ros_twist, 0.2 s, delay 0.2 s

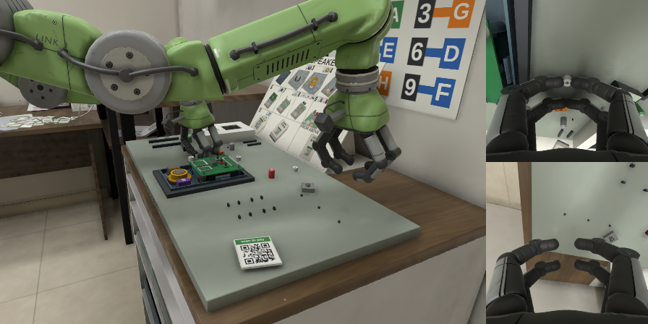R 652 -306 965, 19 7 -98, -32 95 0, 21, tips 18 -18 131, 18 18 131, -18 18 131, -18 -18 130. L 502 80 882, 18 6 -98, -32 95 0, 7, tips 18 11 130, 18 -12 130, -18 -6 130, -18 5 130. Base. Camera 272 -703 1184, 37 85 -36, 92 -40 1

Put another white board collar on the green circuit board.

right_twist: {linear: {x: 0.000, y: 0.000, z: 0.000}, angular: {x: 0.00, y: 0.00, z: 0.00}}
right_gripper: {position: 0.021}
right_thumb: {thumb_x: 0.000, thumb_y: 0.000, thumb_z: 0.000}
right_index: {index_x: 0.000, index_y: 0.000, index_z: 0.000}
right_middle: {middle_x: 0.000, middle_y: 0.000, middle_z: 0.000}
right_ring: {ring_x: 0.000, ring_y: 0.000, ring_z: 0.000}
left_twist: {linear: {x: 0.035, y: -0.063, z: 0.107}, angular: {x: 0.00, y: 0.00, z: 0.00}}
left_gripper: {position: 0.000}
left_thumb: {thumb_x: 0.000, thumb_y: -0.005, thumb_z: 0.000}
left_index: {index_x: 0.000, index_y: 0.000, index_z: 0.000}
left_middle: {middle_x: 0.000, middle_y: 0.008, middle_z: -0.007}
left_ring: {ring_x: 0.000, ring_y: -0.009, ring_z: -0.007}
cmd_vel: {linear: {x: 0.000, y: 0.000}, angular: {z: 0.00}}
